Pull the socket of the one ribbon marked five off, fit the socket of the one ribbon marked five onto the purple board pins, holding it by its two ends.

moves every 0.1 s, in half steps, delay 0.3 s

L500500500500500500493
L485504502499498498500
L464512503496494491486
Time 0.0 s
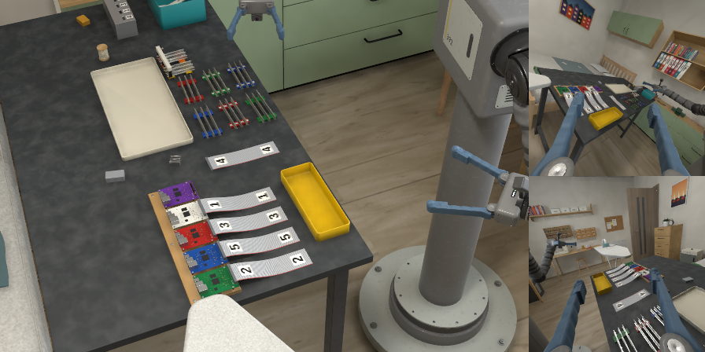C544 R487775673499507400400500501124e568769759 L583762521414507550547472584124e662819541

L432522507494488484500
L402532509492484477480e470500481
L381538511491480473500e457500474
L368542512487476470493e450496464
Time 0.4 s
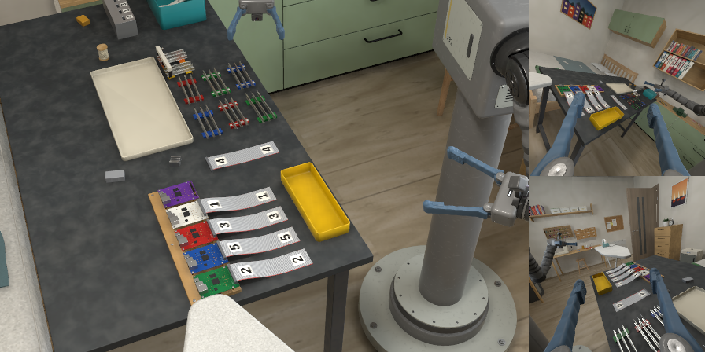C544 R487775673499507400400500501124e568769759 L579764521413511548544472585110e661819540

L364544513488474468500e444492454
L362544512486474467493e438486444
L362544512488474468500e428478435
L362544512486474467492e423468423
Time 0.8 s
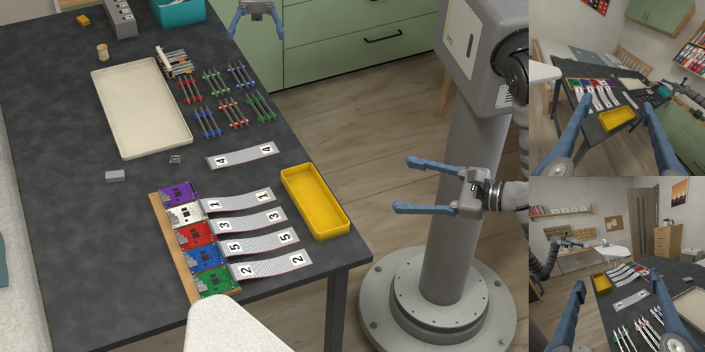C544 R487775673499507400400500501124e568769759 L559770523411527538530470591096e654819535

L362544512488474468500e427450404
L362542512486474467493e428426381
L362544512486474467500e419402368
L364544513486474467493e402384372
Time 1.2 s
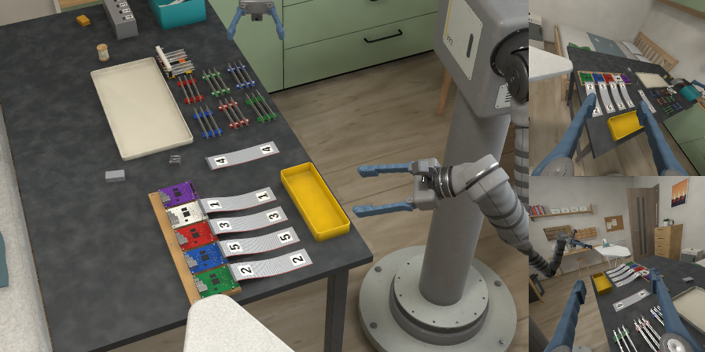C544 R487775673499507400400500501124e568769759 L537777525414545524512473595081e642814523

L366546514488474468500e389368383
L371546511488476468500e379354397
L376548508489476470493e373346418
L381550503489476470500e369354448
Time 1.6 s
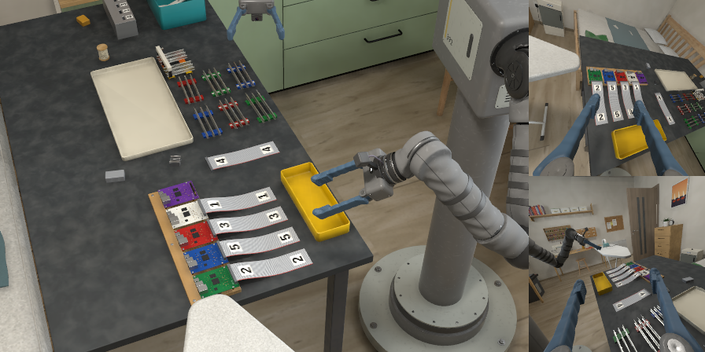C544 R487775673499507400400500501124e568769758 L518783527420559512497478597067e633803508

L384556502489476470500e365370480
L382562501487476470500e358392513
L381568503487476470500e354412543
L385574504488476468500e356432567
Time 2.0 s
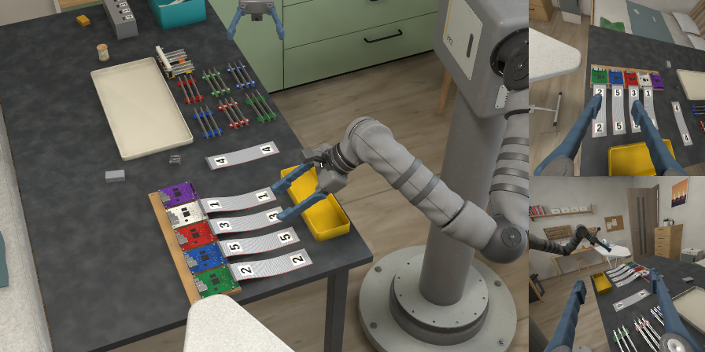C544 R487775672499507400400500501124e568769758 L496792530433574497480486597060e607775493

L393578506489478470500e367446580
L404578509491486479500e393460575
L417574509494492490500e423472562
L434566507e448482546
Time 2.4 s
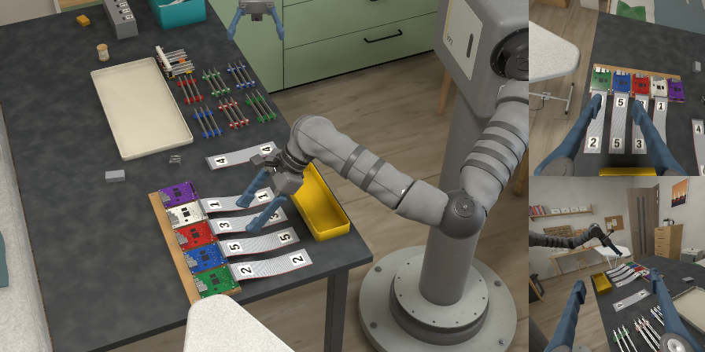C544 R487775672499507400400500501124e568769758 L480802530446583486468495595060e590766498

L451554503e466490532
L470534502
L485516502
hold
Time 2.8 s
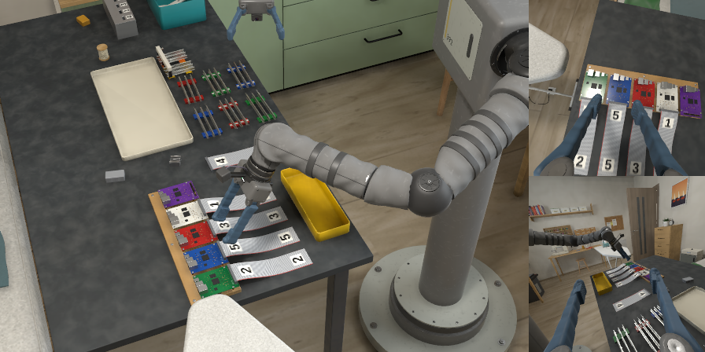C544 R487775673499507400400500501124e568769759 L466814531453586481463501593060e574760510

hold
hold
L500518500e500498500
L499534502e498498501
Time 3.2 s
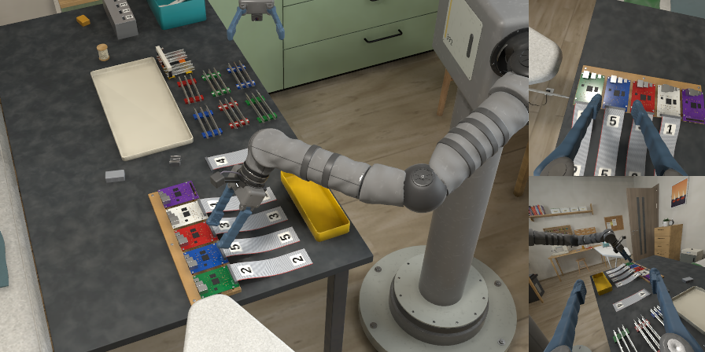C544 R487775673499507400400500501124e568769759 L465816531452586481463500593060e572760511

L500548500e498498501
L498552501499500502500e497498503
L499550502e495496503
L499546502e495494503
L500536500
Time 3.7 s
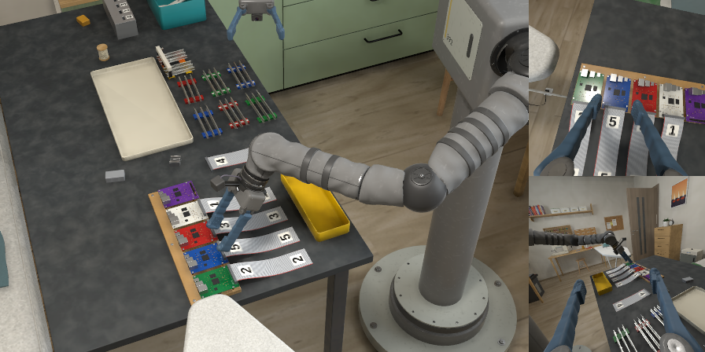C544 R487775673499507400400500501124e568769759 L464821531452586481463500593060e572759511

L501528498
L500518500
hold
L500504500
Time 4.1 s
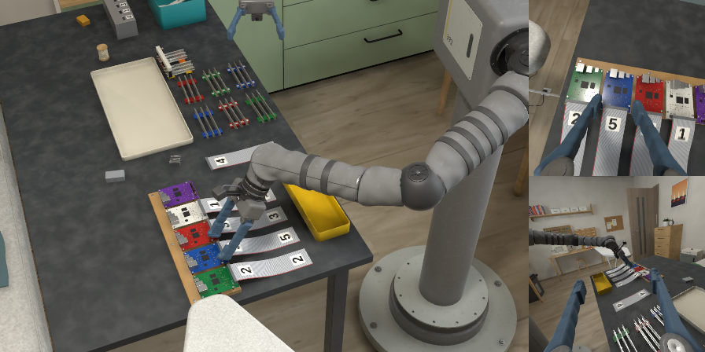C544 R487775673499507400400500501124e568769759 L464828531452585480463500593060e572759512

L500500500500500500482
hold
hold
L500500500
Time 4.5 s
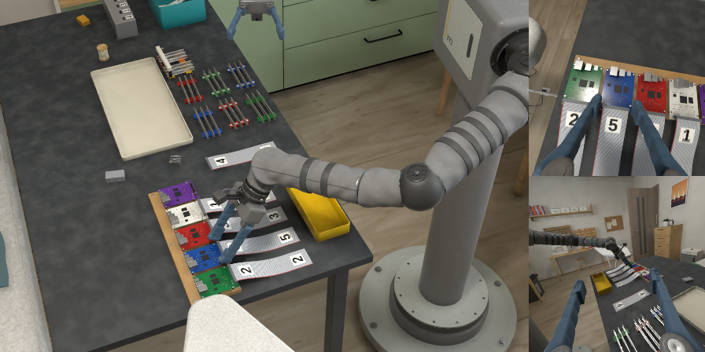C544 R487775673499507400400500501124e568769759 L464830532451585481463500593060e572760512

L500500500
hold
hold
hold
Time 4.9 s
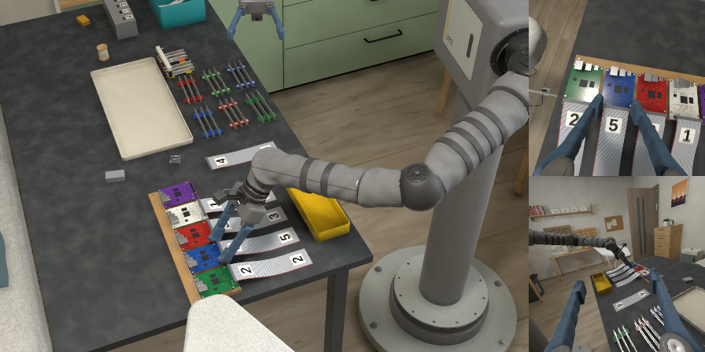C544 R487775673499507400400500501124e568769759 L464830531452585480463500593054e572760512

L499496504
L498492508
L498490508496500499500
L498490508492500498500
L498488508
hold
L500490500
L504490493500500500500
L505490491508500502500
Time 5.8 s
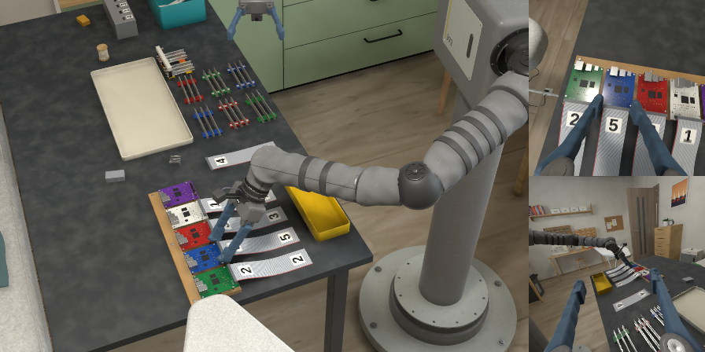C544 R487775672499507400400500501124e568769759 L464830532452585478463503593054e571759513

L503488490513500506500
L502488492513500506500
hold
L500490500
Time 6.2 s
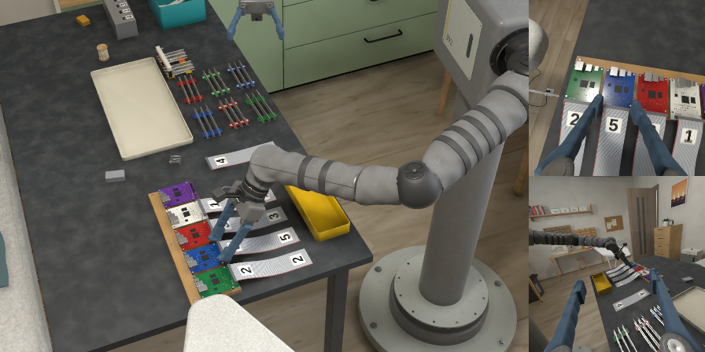C544 R487775673499507400400500501124e568769759 L464830532453585478463503593054e571759513

L498490508
L498488508496500499500
L498486508490500497500
L499484504
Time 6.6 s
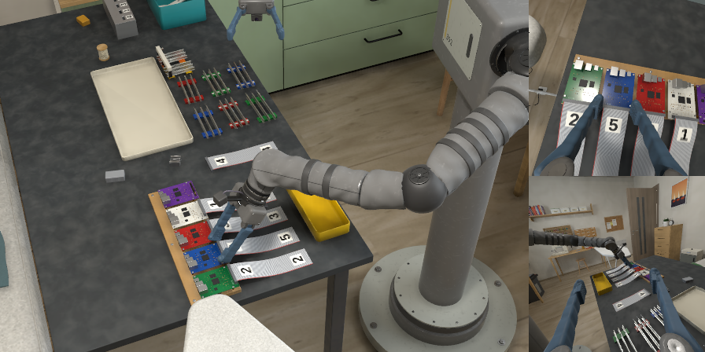C544 R487775672499507400400500501124e568769758 L464830531451585483463497593054e573760511

L499480502496500499500
L500480500
hold
hold
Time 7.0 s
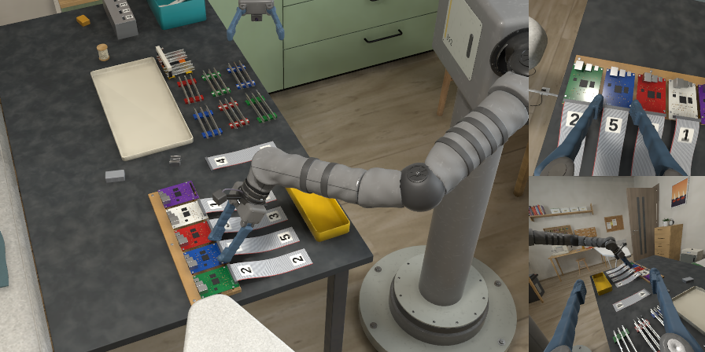C544 R487775672499507400400500501124e568769759 L464830531452585480463501593054e571759512

hold
L503486495
L505492491
L505492489503500503500
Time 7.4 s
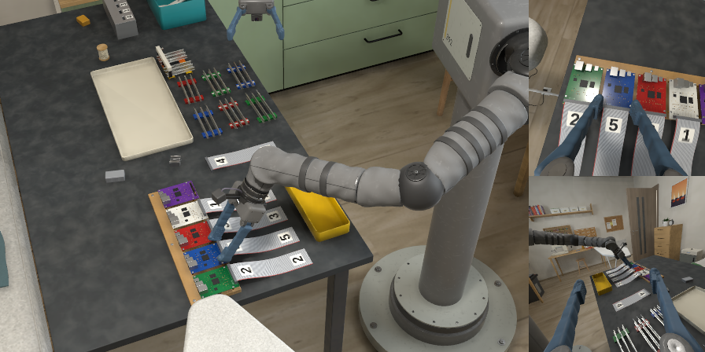C544 R487775673499507400400500501124e568769759 L464830531452586480463501593054e571759512

L505492489507500504500
hold
L504492493
L500494500
L497494510
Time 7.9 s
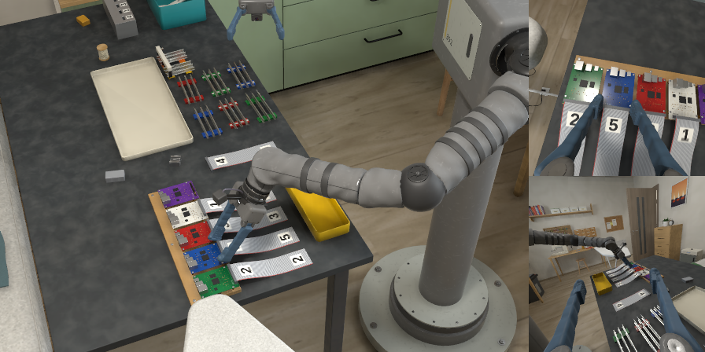C544 R487775673499507400400500501124e568769759 L464829531451585483463498593054e573760510

L497494512492500498500
L497492512489500495500
L497492510489500495500
hold
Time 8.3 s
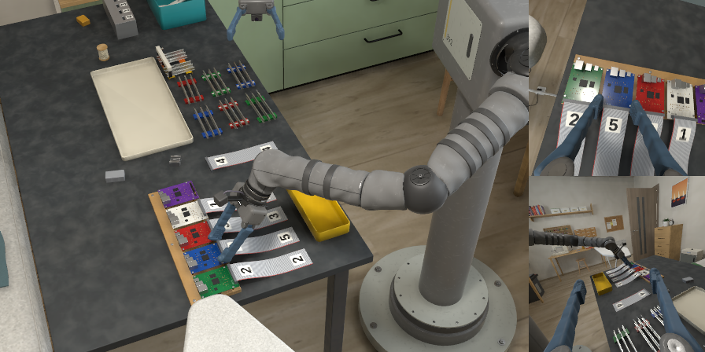C544 R487775672499507400400500501124e568769758 L464829531450585484463496593054e573760511

R500500500 L502494499
L505494489
L506494487507500504500
L506492487511500505500
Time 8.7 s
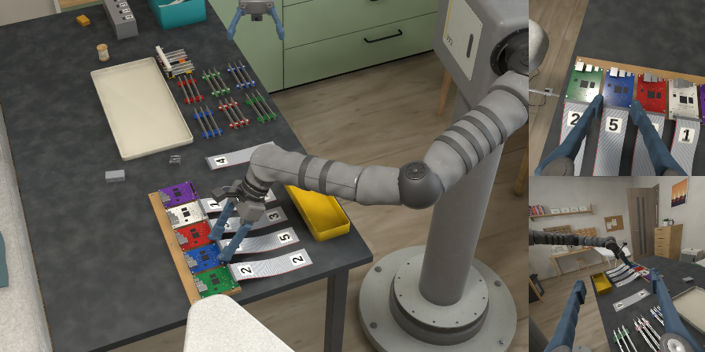C544 R487775672499507400400500501124e568769759 L464829532453585479463503593054e571759513

R500500500 L505494489511500505500
R500500500 L503498495
L498500508
L493500519500500500500
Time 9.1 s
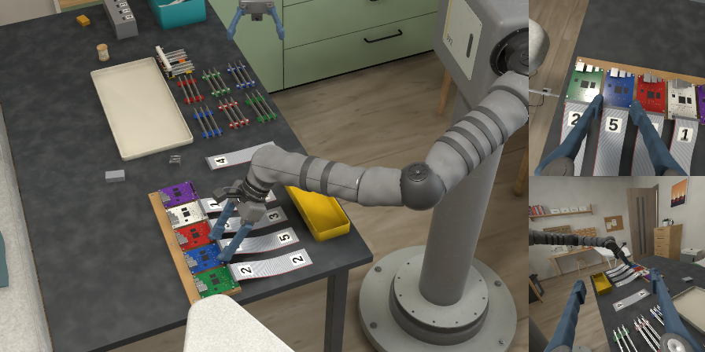C544 R487775673499507400400500501124e568769758 L465828531451585482463499593054e573759510

R500500500 L493500519494500498500
L495498511489500495500
L500494500490500497500
L502490494496500499500
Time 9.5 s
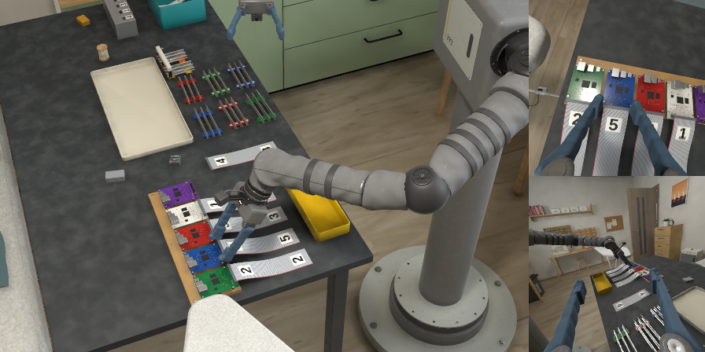C544 R487775673499507400400500501124e568769759 L465828531450585484463496593054e573759511

hold
hold
hold
hold
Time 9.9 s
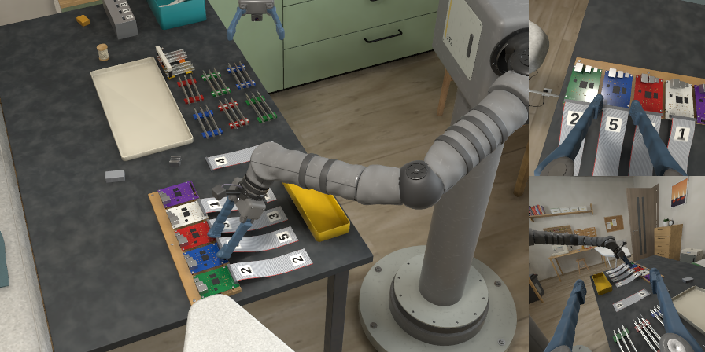C544 R487775673499507400400500501124e568769758 L464827532451585480463501593054e571758511

L502482499
L504460501
L513428506
L526404511
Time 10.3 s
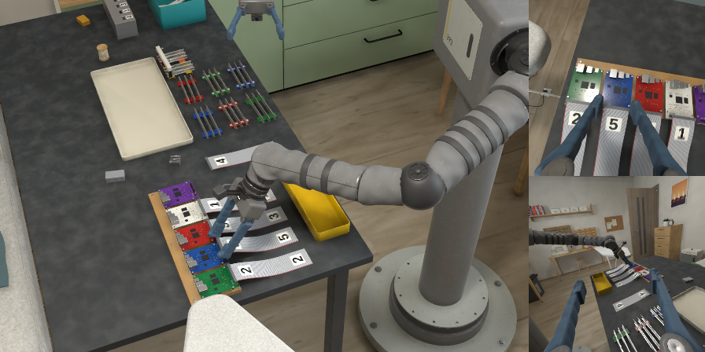C544 R487775673499507400400500501124e568769758 L464827532451585480463500593054e572758511

L538386514
L545376518
L547374525
L543376539
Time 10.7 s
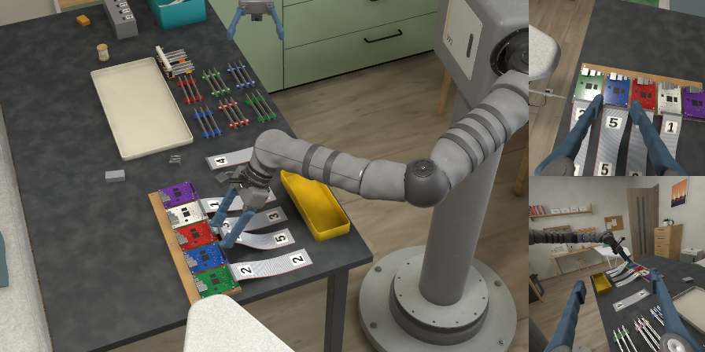C544 R487775673499507400400500501124e568769758 L468814533451585480463500593054e573751507

L528396566
L510422594
L489454619501500496500e441452565
L475478632e430456583
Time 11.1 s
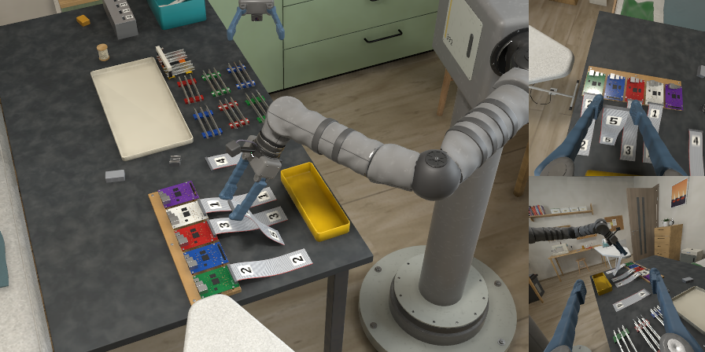C544 R487775672499507400400500501124e568769758 L474794538451585480463500593054e575741503

L467490636
L465498638e431470602
L465498638e436472607
L463502637e440478614
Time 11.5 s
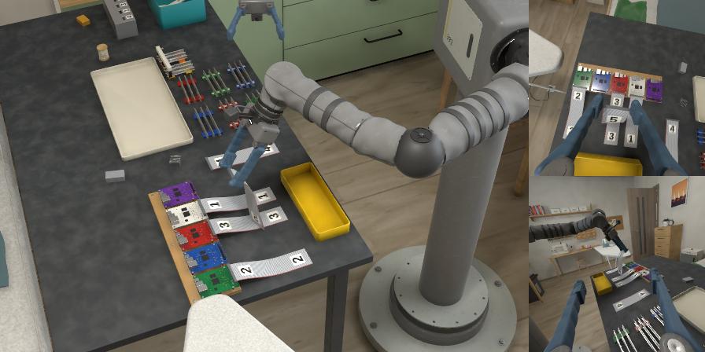C544 R487775672499507400400500501124e568769758 L471789557452586481463500593054e565734515

L454510631
L446528616
L431554579
L421578539e472544596
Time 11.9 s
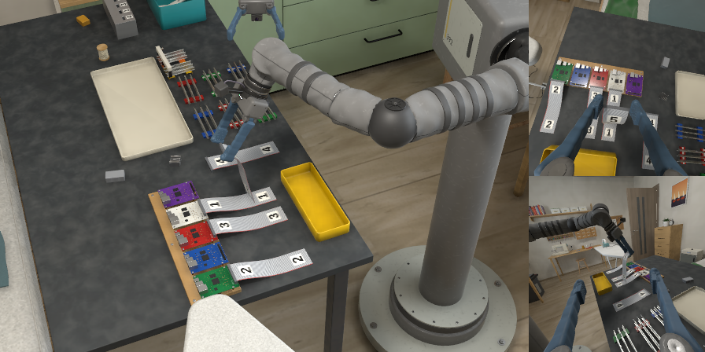C544 R487775672499507400400500501124e568769758 L466789576453586481463501593053e557731527

L417598500e483554580
L420608481
L434612476
L450612478
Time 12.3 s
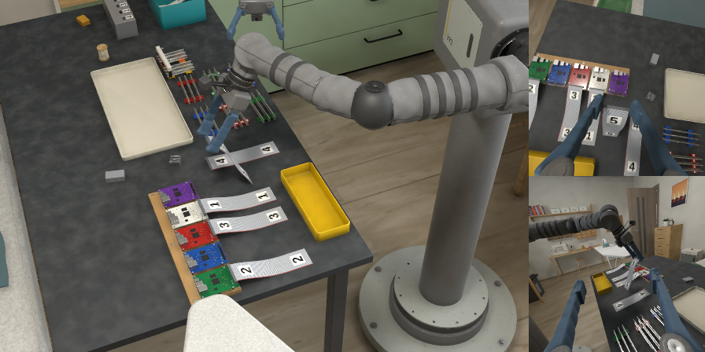C544 R487775672499507400400500501124e568769758 L454799588453586480463501593053e549736549

L467602485499500502500
L480590488
L491574494
L497556495
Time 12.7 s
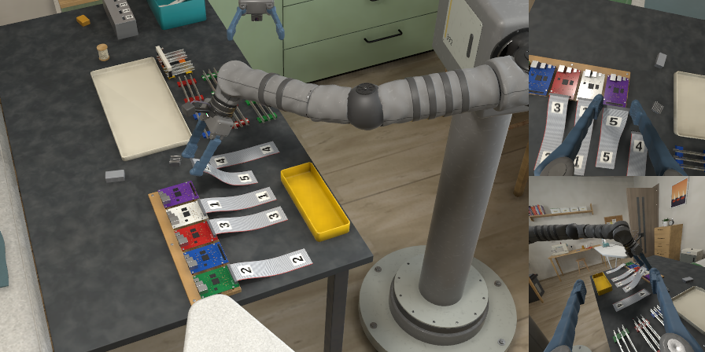C544 R487775673499507400400500501124e568769758 L445816585453586481463500593053e549747560

L499534498
hold
L500506500
hold
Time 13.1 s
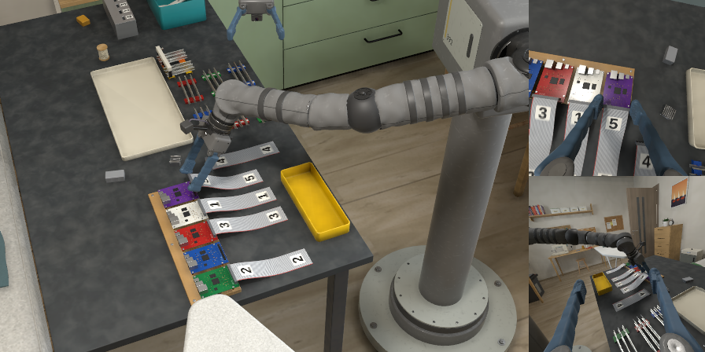C544 R487775673499507400400500501124e568769758 L443826584453586481463501593054e549753564

hold
L500504500
L500508500501500502500
L500508500
L500508500
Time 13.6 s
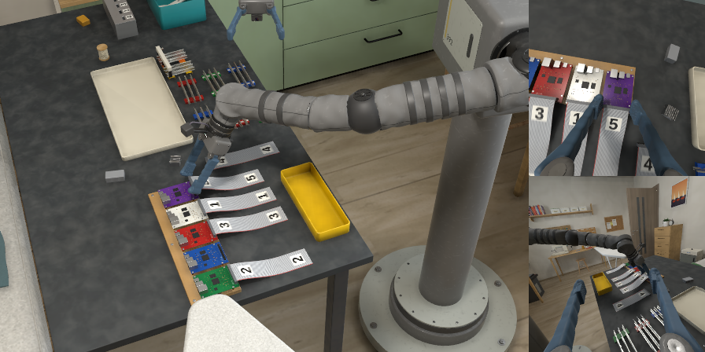C544 R487775673499507400400500501124e568769758 L443827584452586481463500593054e549753564

hold
hold
hold
hold
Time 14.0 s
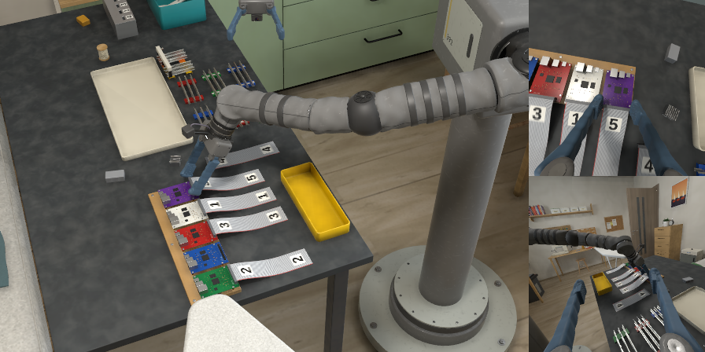C544 R487775673499507400400500501124e568769758 L443828584452585481463500593054e550754563

L500502500
L500504500
L500506500498500499500
L500508500
L500514500
L500520500
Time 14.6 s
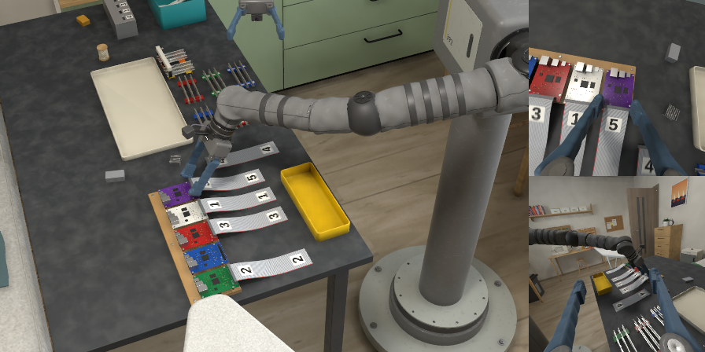C544 R487775673499507400400500501124e568769758 L443828584452585481463500593054e550754564

R500500500 L501520498
L501520498
hold
hold
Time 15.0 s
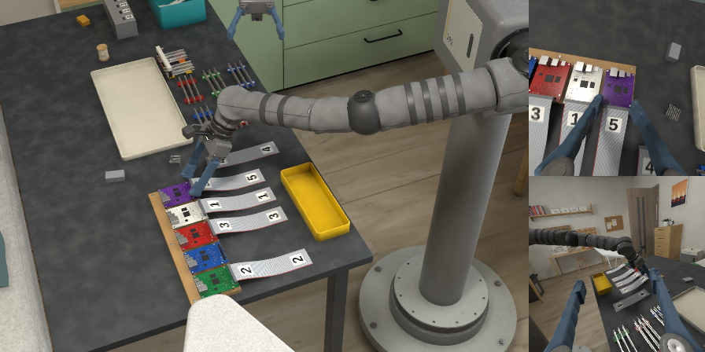C544 R487775673499507400400500501124e568769758 L443829585451585480463500593054e550755565

L501510498
L501502498501500498510
L501502498501500498504
hold
hold
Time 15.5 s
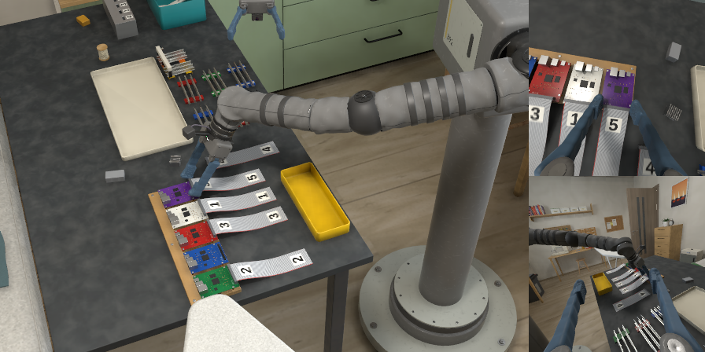C544 R487775673499507400400500501124e568769759 L443829585451585480463500593054e550755565

L500500500
hold
L498496499
L498490499
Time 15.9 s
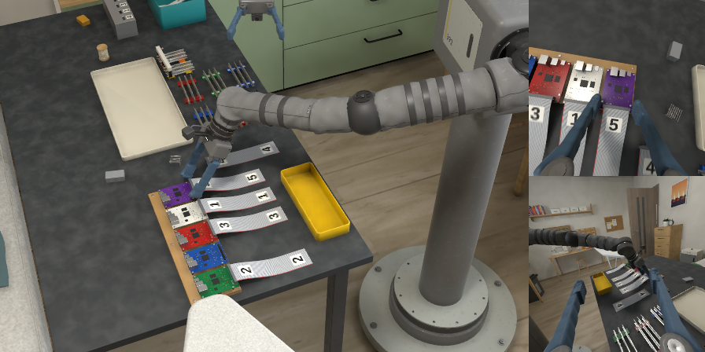C544 R487775673499507400400500501124e568769759 L444829584452586481463500593064e550755565

L496482499
L496482499
hold
L498494499
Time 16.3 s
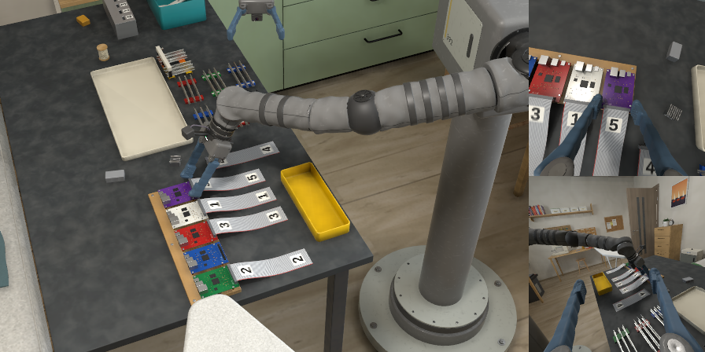C544 R487775673499507400400500501124e568769759 L443829584452586481463501593058e549754565

hold
hold
L500500500500500500483
hold
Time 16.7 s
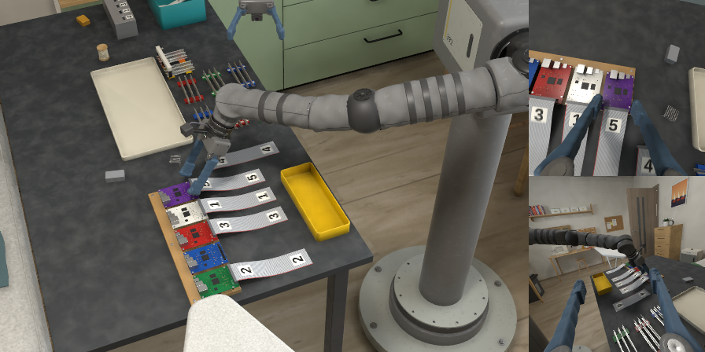C544 R487775673499507400400500501124e568769759 L443827584452586481463501593058e549753565

hold
hold
hold
hold
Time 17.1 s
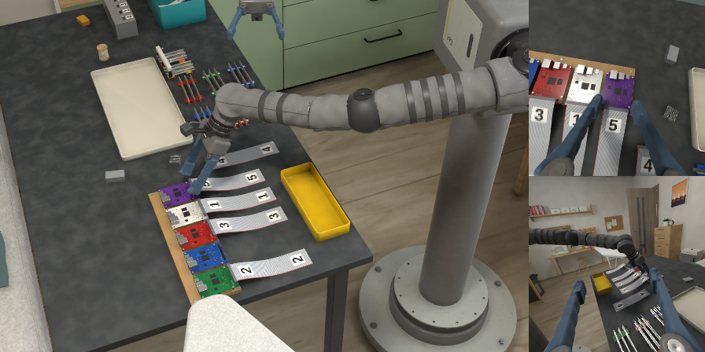C544 R487775673499507400400500501124e568769759 L443827584452586481463501593051e549753565

L500504500
L500508500
L500516500
L500520500
L500526500
L502532501
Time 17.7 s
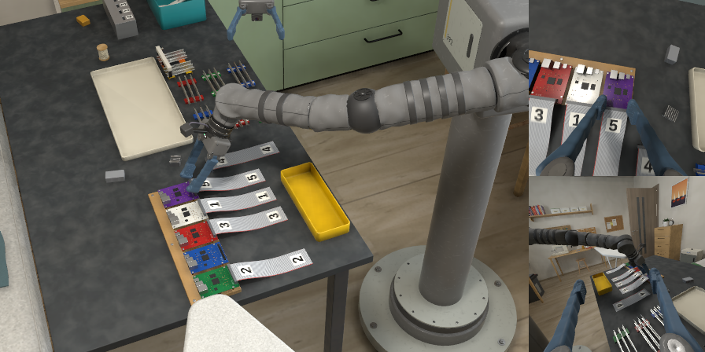C544 R487775673499507400400500501124e568769759 L443827584452586480463501593041e549754565

L502536501
L502540501
L502540501
hold
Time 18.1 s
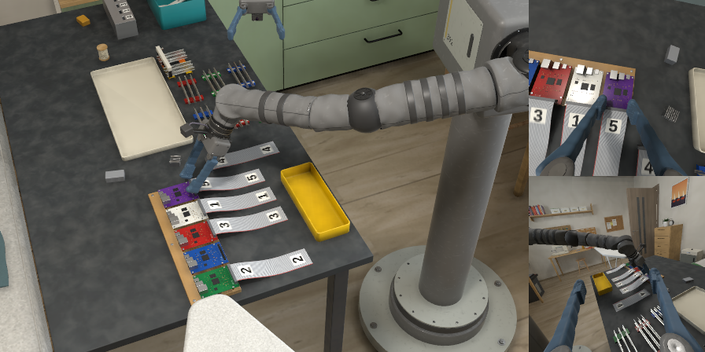C544 R487775673499507400400500501124e568769759 L443827584452585480463501593041e549754566

hold
L500518500
L500502500500500500519
L500500500
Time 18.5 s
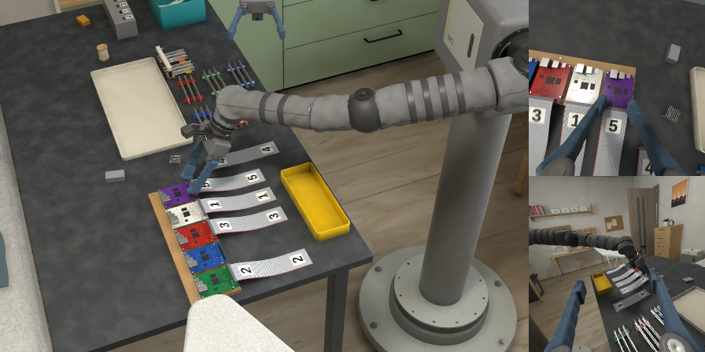C544 R487775673499507400400500501124e568769759 L443828584451585480463500593041e549755566

L500498500500500500500
hold
hold
R500500500
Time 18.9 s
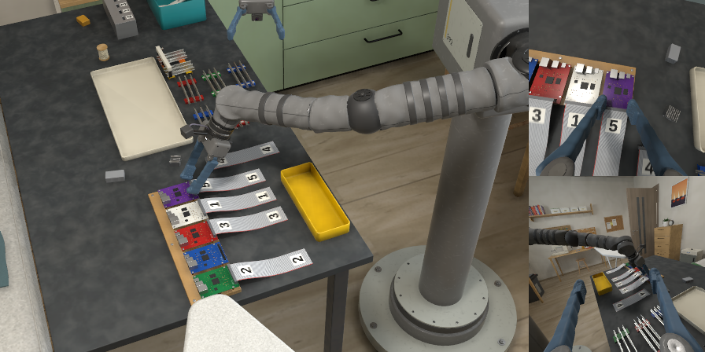C544 R487775673499507400400500501124e568769759 L443828584452585481463500593047e549754565

L502500501
L502506501
L504512501
L502514501
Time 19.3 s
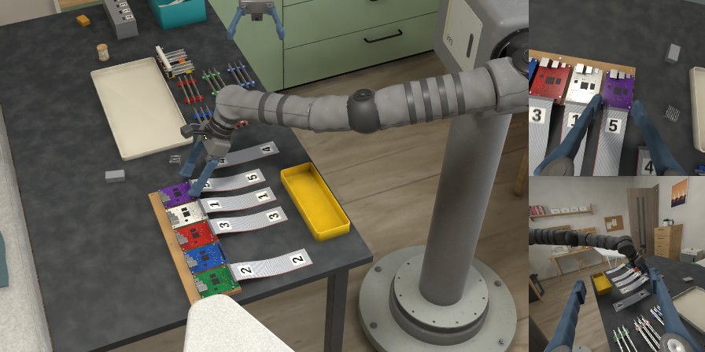C544 R487775673499507400400500501124e568769759 L443828584452585481463500593060e549754565

L502514501
hold
hold
hold
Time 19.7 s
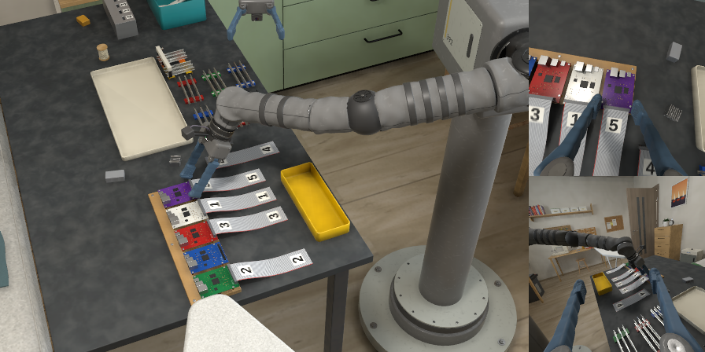C544 R487775673499507400400500501124e568769759 L443829584452585481463500593060e550755565

L500500500500500500482
hold
hold
hold
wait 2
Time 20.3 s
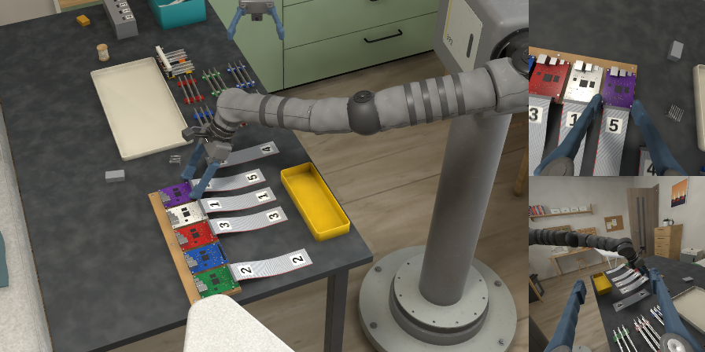C544 R487775673499507400400500501124e568769759 L443830584452585481463500593055e550755565

hold
L500496500
L501494498
L501492498
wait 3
L500492500500500500510
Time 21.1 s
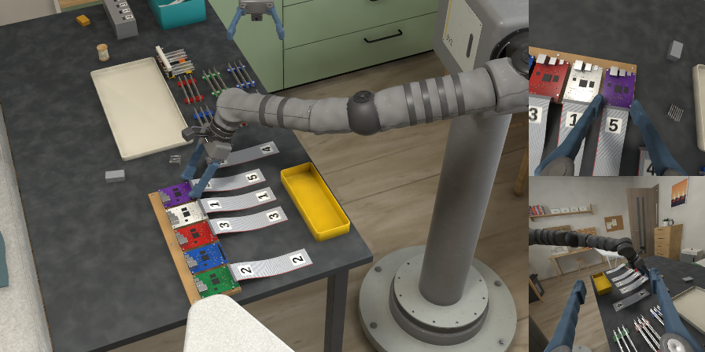C544 R487775673499507400400500501124e568769759 L443830584452586481463500593054e550755565

L500492500500500500506
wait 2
L500496500
hold
R500500500 L500490500
L502470501
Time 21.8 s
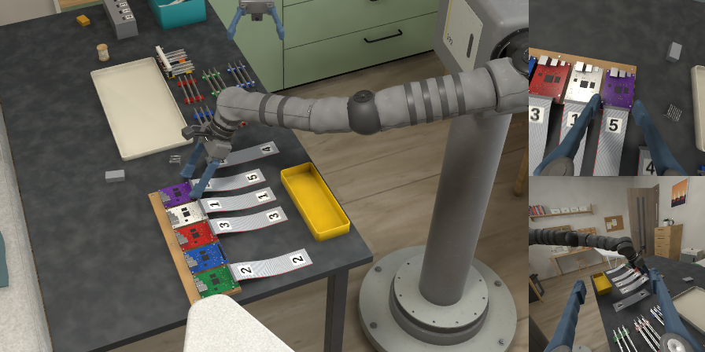C544 R487775673499507400400500501124e568769759 L443829584452585481463500593060e550755565

L506440502
L517412507
L532396513
L549394519
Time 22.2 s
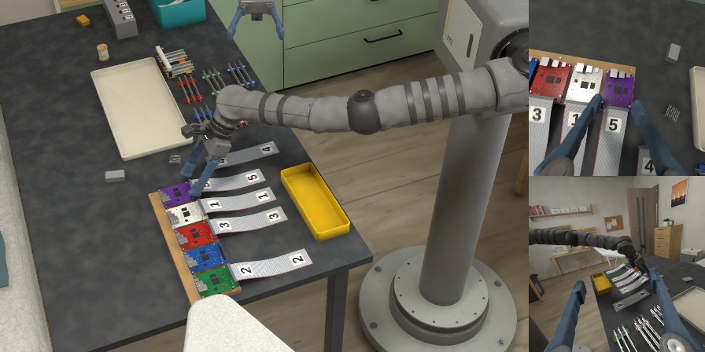C544 R487775673499507400400500501124e568769759 L443826584452585481463500593060e549753563

L556404521
L556418521
L543440516
L528466510
